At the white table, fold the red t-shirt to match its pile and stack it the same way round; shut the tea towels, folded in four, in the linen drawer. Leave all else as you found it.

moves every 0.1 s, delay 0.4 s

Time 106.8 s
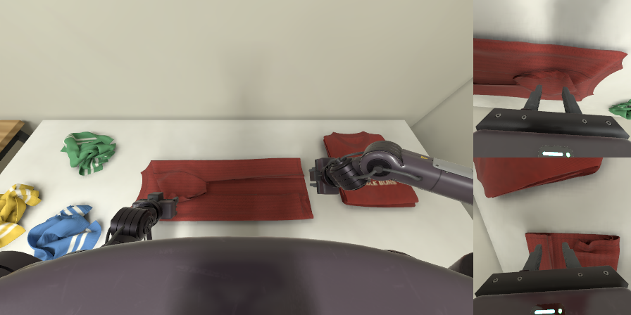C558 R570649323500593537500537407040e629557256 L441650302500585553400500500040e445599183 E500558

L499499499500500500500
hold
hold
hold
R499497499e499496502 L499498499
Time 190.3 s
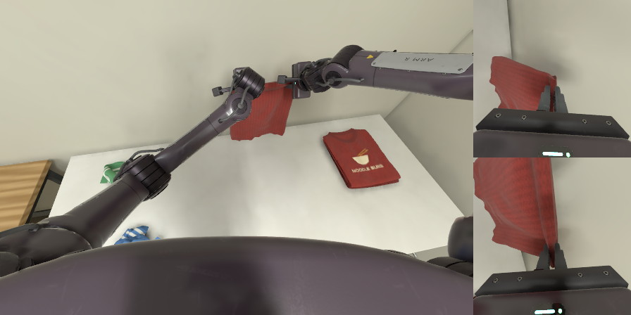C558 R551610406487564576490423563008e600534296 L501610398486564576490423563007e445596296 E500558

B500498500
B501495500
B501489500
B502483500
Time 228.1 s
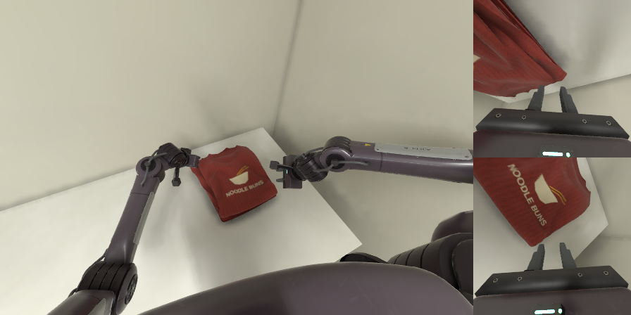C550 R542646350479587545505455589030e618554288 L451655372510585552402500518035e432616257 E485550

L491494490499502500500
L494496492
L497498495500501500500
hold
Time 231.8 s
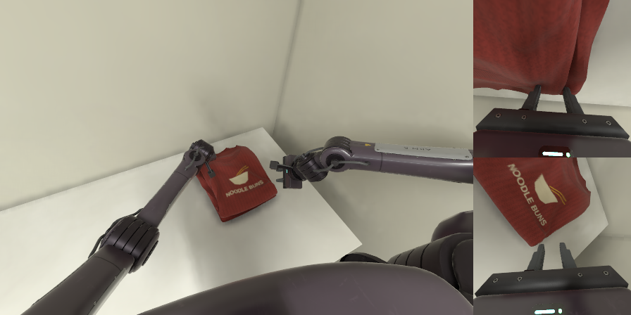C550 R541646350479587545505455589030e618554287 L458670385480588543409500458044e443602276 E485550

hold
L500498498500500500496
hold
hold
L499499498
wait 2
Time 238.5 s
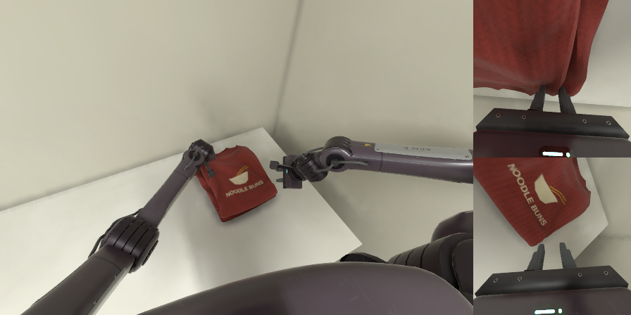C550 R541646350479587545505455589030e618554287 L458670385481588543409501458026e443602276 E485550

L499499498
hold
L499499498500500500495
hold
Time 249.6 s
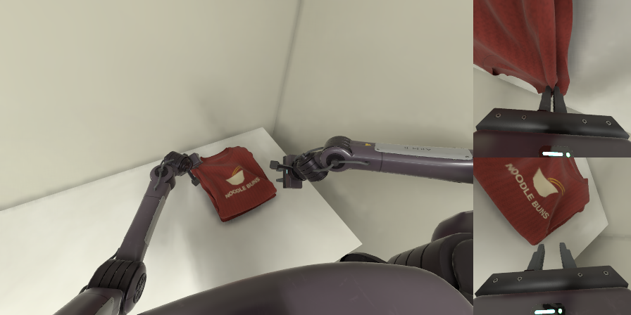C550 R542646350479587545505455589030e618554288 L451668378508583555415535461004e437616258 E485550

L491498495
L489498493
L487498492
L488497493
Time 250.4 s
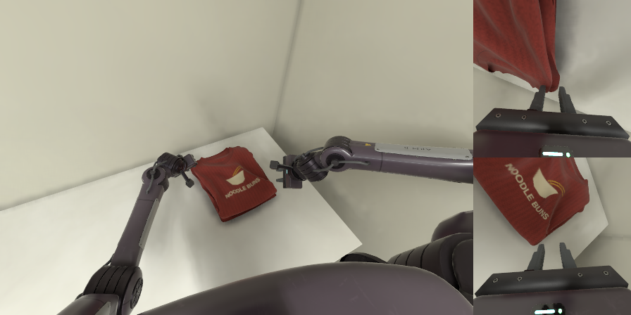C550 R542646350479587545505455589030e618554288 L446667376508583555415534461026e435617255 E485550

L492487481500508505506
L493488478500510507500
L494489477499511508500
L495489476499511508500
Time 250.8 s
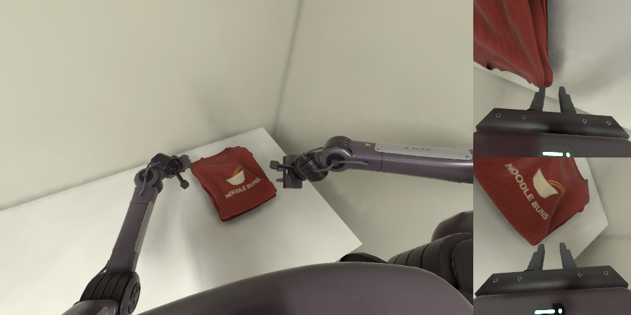C550 R542646350479587545505455589030e618554287 L442664373508583555415534461026e434619252 E485550

L495489476500511508504
L496489476499511507500
L495489477499511507500
L495489477499512508500
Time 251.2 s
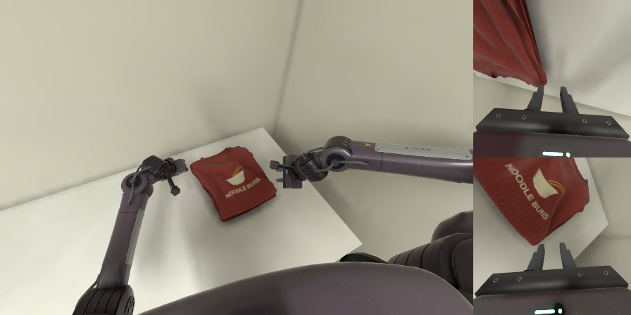C550 R542646350479587545505455589030e619554288 L439659364507584554407525473032e432621246 E485550

L495489477499511508503
L496490479500510507500
L497492482500508505500
L497494487499506504500e504500500
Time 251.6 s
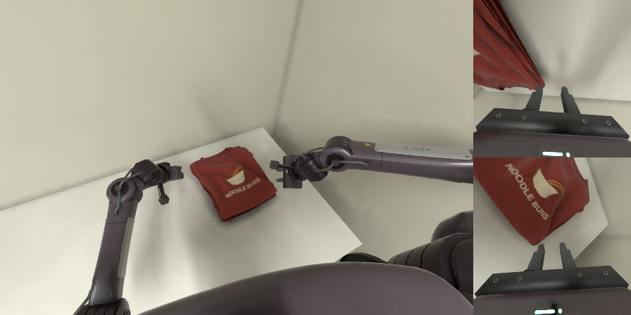C550 R542646350479587545505455589030e619554288 L438654354506585552402514489036e432623240 E485550

L498496490499505503500e502499501
L498497494e501500501
hold
hold
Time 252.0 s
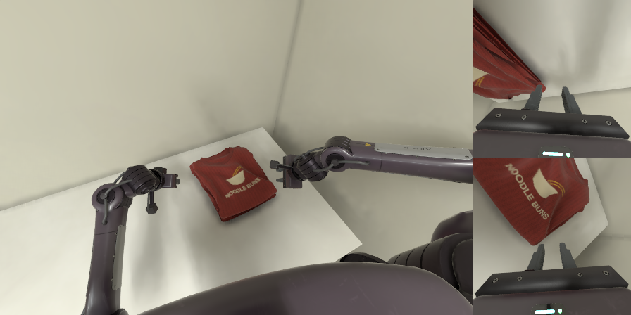C550 R542646350479587545505455589030e618554288 L436650345505586551400503504039e434624236 E485550

hold
hold
R500499500499502501500 L500500500
R500499502498505501503 L500501501500499500497
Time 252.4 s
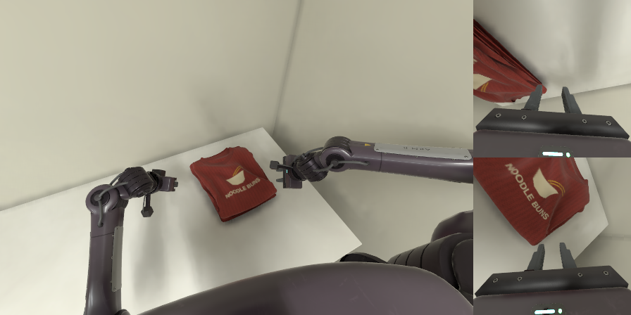C550 R542646350479587545505455589030e618554288 L435649342505587550400500509039e435624235 E485550

R500499504497508502500 L500501503500498501500
R500499506497510503505 L500502504500497501500
R500499508496512504500 L501503505500496501500
R500500508494515504500 L501503506500495501495
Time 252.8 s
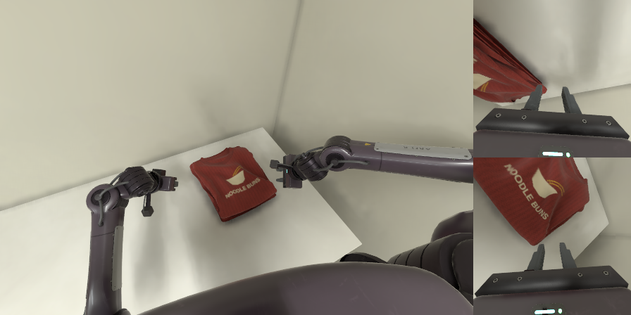C550 R542646351479587545508456589030e618554288 L436649343505587550400500509039e435624236 E485550

R501500509494516504500 L501503506500495501500
R500499510494516504504 L500503506500495501497
R500499509494516504500 L501504506500496501500
R500499509495516504503 L501503507500496501497
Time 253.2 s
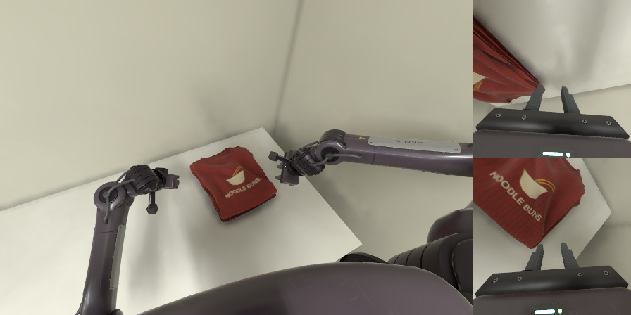C550 R542646354482589543525462589035e616554291 L436651345500587550400499503031e431623236 E485550

R501499509495516504500 L501503507500495501500
R501499509494515505500 L501504506500495501497
R501499509494515505500 L501503506501496501500
R500499509494516504504 L500503506500496501497
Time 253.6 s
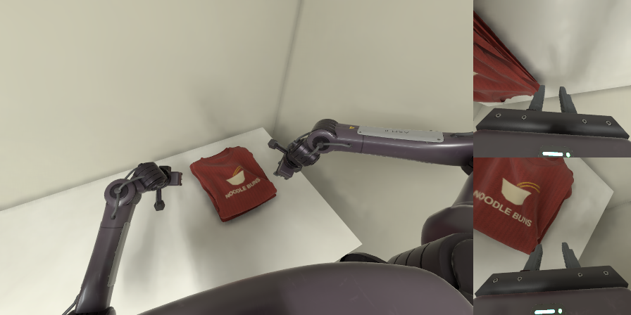C550 R542646359486591538549473583042e613554297 L437652349496587549400497496025e426622237 E485550

R500499510494516504500 L500503507500495501500
R501499510494516504503e488498512 L501504507500495501497
R501499509495516504500 L501503506500495501500
R500499509495515504500 L501503505500496501500
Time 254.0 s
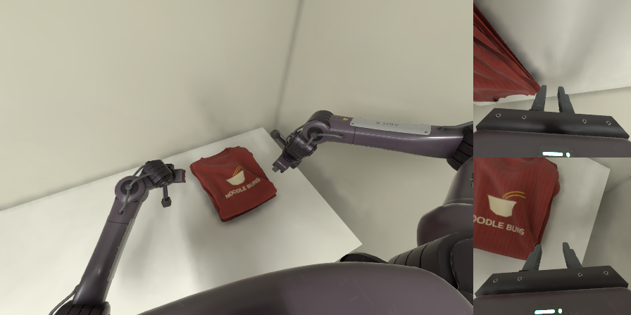C550 R543646363488594533569484571046e609554300 L437654352490587549401495489019e422620240 E485550

R499501509495515505500 L501503506500496501500
R499501510495516504504 L500504506500495501495
R498503511496517503500 L500504507500495501500
R497504511498517503500 L499505506500496501500
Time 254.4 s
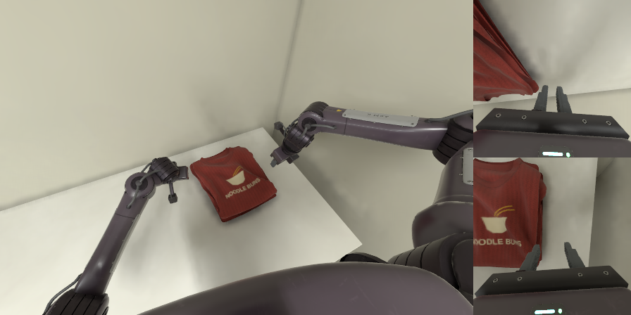C550 R544646368490596527585495553049e605554304 L438656355485587547402493482016e420618244 E485550

R497505510498517503500 L499504506501496500500
R497505510498517503505 L500504506501496499500
R496505511498517503500 L500505506
R496505511498517503500 L499506506501498499497
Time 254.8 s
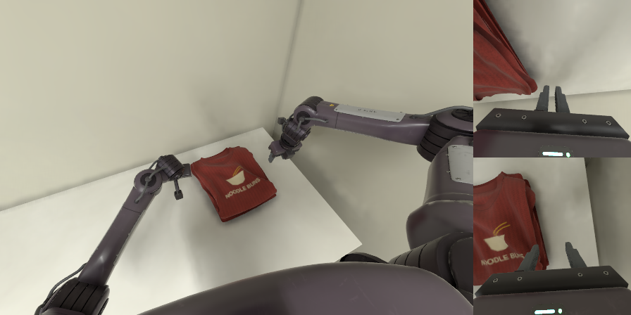C550 R543648373490597523595503530053e601555308 L438658359480587546404492475011e419616248 E485550

R496505511497517502500 L499505506501497499500
R496505511497517502504 L499505506501497498500
R496504511498517503500 L499506506501498498500
R497504510498517503500 L498506506501498499500
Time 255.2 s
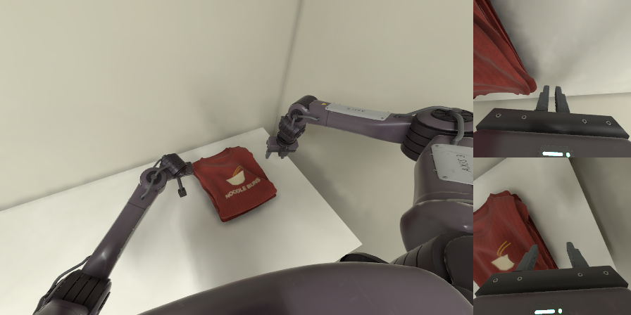C550 R542651379491597522600509504058e596557311 L438661362479587545405492470011e420615252 E485550

R497505510498516503500 L499506506501498499500
R497505511498517503504 L499506506500498499500
R496505511498517503500 L499506505500498499500
R496505511498517503503 L498506506501497498493
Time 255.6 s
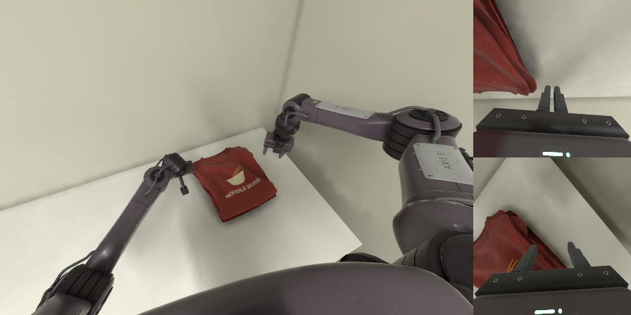C550 R541653384492598520597512477062e591560315 L438664365479587545406495466007e421614254 E485550

R497505511498517503500 L498507505501497498500
R496505510498517503500 L499507505501498499500
R496508510498517502500 L500507504501498499500
R496511510498517502500 L499507504501497499500
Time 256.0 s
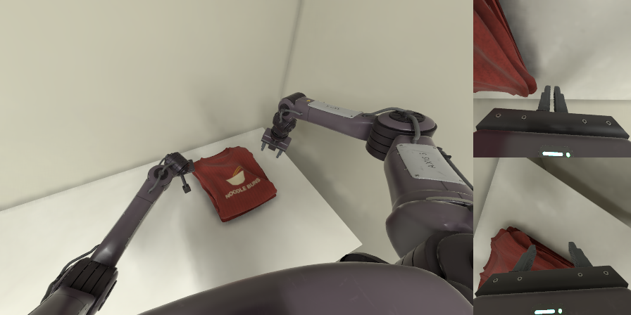C550 R539656389492598518587515452069e584563318 L438667368479587545407497463000e422613257 E485550

R495514510498517503500 L499508504501498499500
R495518509499517503500 L499508503
R494520508499517503500 L500508502
R495521506499516502500 L501508501
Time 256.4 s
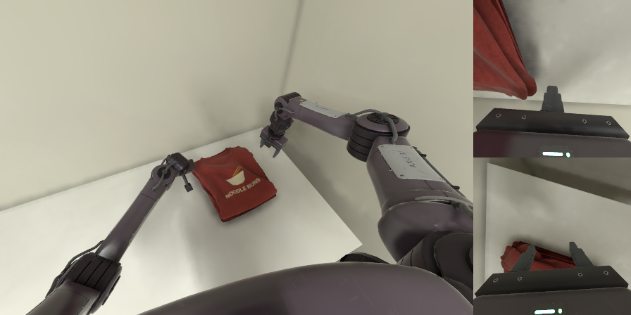C550 R538660395493598516570516431069e576566320 L437671371479587545409499459000e424612259 E485550

R496519502499511501500e441514497 L501506500
R495511503502505500500e457510495 L500504499
R496505504502502500500e484504497 L500503498
R500511496500502500500e495507497 L501502498
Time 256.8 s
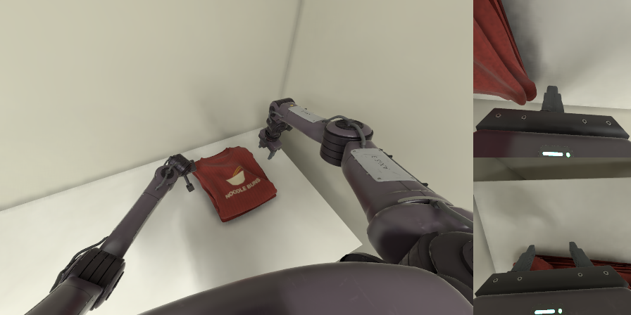C550 R535669400492599515549517415069e562572322 L437675373479587545409500458000e425611261 E485550

R502513491e492512494 L501502499
R500506494500500500500
R500499496 L499500499
hold
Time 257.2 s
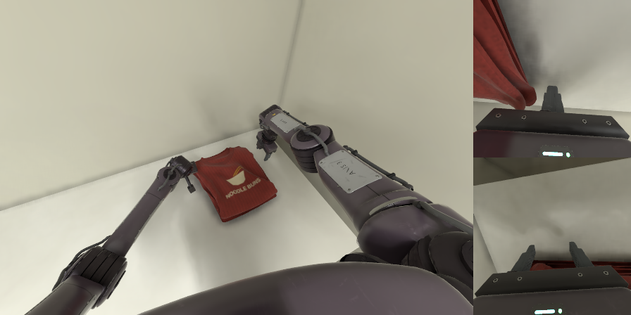C550 R534675403493598516542518411069e547576321 L438677373479586546409500458000e427611262 E485550

hold
hold
hold
R500498495 L501499499
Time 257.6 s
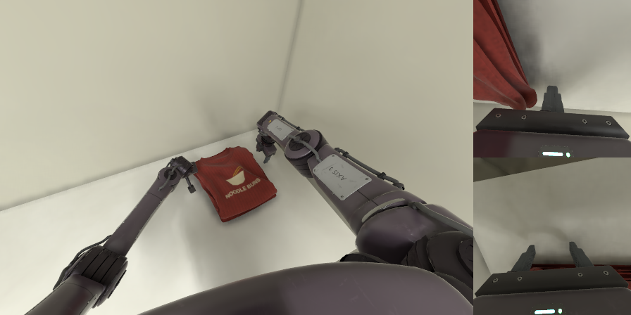C550 R533678402493598516542517411069e544579319 L438678373479586546409500458000e427611262 E485550

R498498494e504497502 L503499500
R496498492 L505499501
R495497492 L506499502
R494497492 L508498503
R492497491 L509499503
R491498490 L509499503
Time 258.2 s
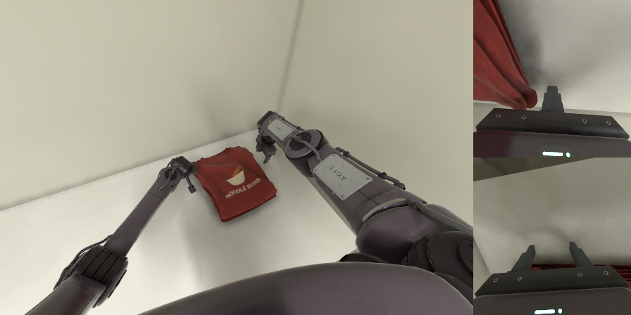C550 R533678402493598516542517411069e545578320 L439678373479586545409500458000e427611262 E485550

R492498491 L510498503
R492498491 L510498503
R492498491 L509499502
R493498492 L509499502
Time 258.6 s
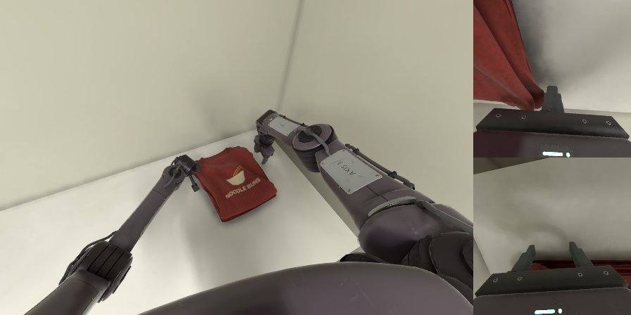C550 R530678400493598516542517411069e548575321 L442678375479587545409500458000e429610264 E485550

R494498493 L507499502
R495498494 L505499501
R496499494 L504499500
hold
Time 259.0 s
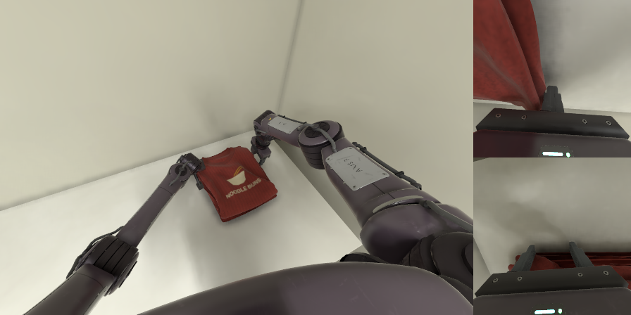C550 R526678398493598516542518411069e551573322 L446678377479586545409500458000e432609267 E485550

R496499495
hold
hold
hold
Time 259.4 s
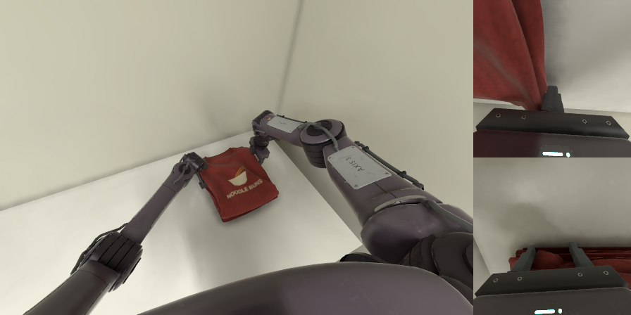C550 R525677397493598516542517411069e552573322 L448678378478586545409499458000e434608269 E485550

hold
R500499497 L499499496
R504498498 L495499494
R510498499 L490498492
R515496500 L486497491
R519493499 L484496489
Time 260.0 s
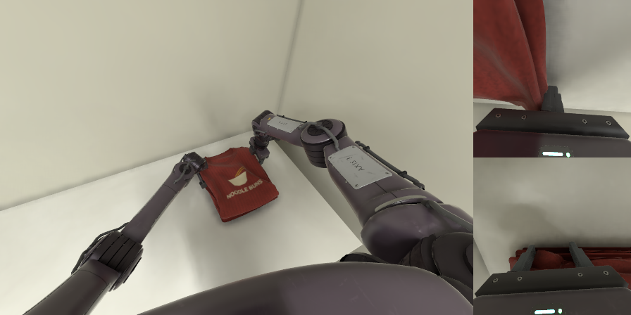C550 R525677396493598516542517411069e552573322 L448677378478586545409499458000e434608269 E485550

R520490496501499500500 L483494486500500500510
R518487490501498500500 L486490485500500500507
R513484485502497500500 L491486484500500500508
R510482483502496500500 L494483484
